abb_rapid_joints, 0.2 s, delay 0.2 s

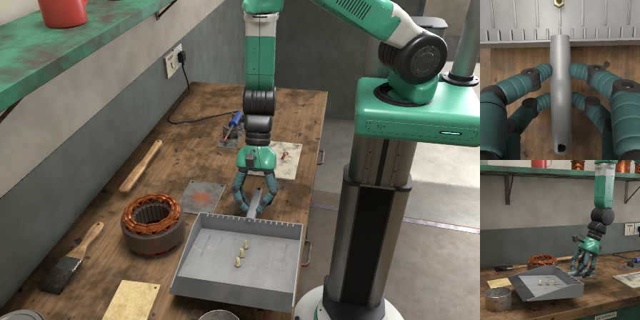R joints 65 50 129 109 25 -85, 320 -323 81, 43 3 -90, 3 -100 -2, 15, tips 19 -15 146, 18 17 146, -18 16 146, -18 -14 145. Torso joints 938. Camera 1055 -161 724, -80 -21 -56, -24 97 -3
MoveAbsJ [65.0,50.0,129.1,108.7,25.0,-85.0], vmax, fine, tool0;
g_MoveTo 15.1;
Set_thumb [18.6,-14.5,146.1];
Set_index [18.4,16.6,146.1];
Set_middle [-18.4,16.5,146.2];
Set_ring [-18.4,-14.5,145.2];
Set_torso [937.8];

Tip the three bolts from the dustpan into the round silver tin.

MoveAbsJ [62.6,50.5,126.5,107.2,25.4,-80.5], vmax, fine, tool0;
g_MoveTo 0.1;
Set_thumb [18.5,16.5,128.3];
Set_index [18.4,-24.9,119.2];
Set_middle [-18.4,-27.5,117.8];
Set_ring [-18.4,25.4,119.0];
